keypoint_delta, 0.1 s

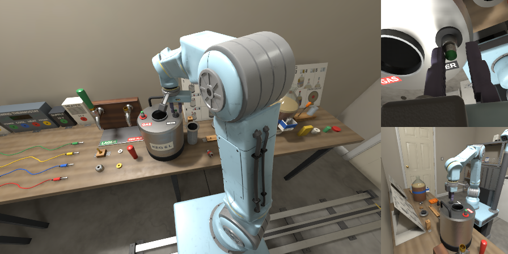R -73 375 453, 2 100 0, 100 -2 -3, 22. Camera 633, 0 73 68, 100 0 0

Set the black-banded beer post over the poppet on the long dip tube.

R498498500
